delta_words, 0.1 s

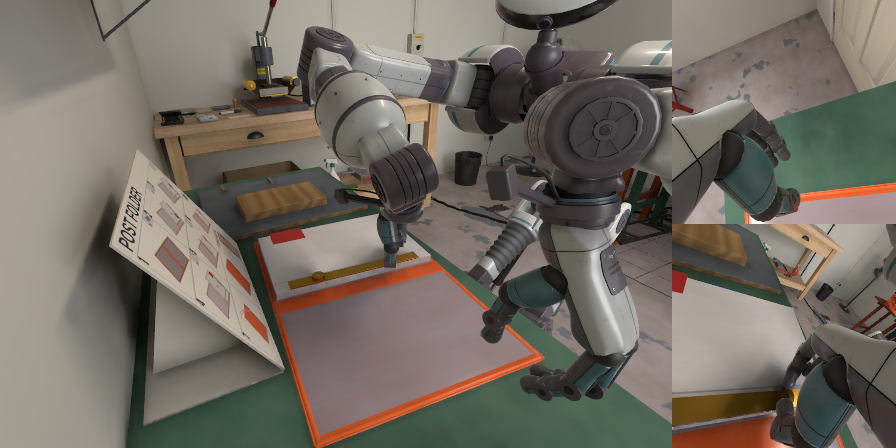R 99 409 620, -1 100 -1, 23 1 97, 7, tips 24 38 133, 27 75 136, 8 55 84. L 192 325 285, -32 90 30, -55 -44 71, 41, tips 22 -28 153, 30 -88 154, 6 -89 154. Base. Camera 434, -2 46 89, 100 5 0

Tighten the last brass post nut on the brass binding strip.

R left 1 down 3 near 2 cw 29 close 7t501508497i501489495m501499499 L right 0 tipaway 0t500500500i500500500m500500500 B500500500
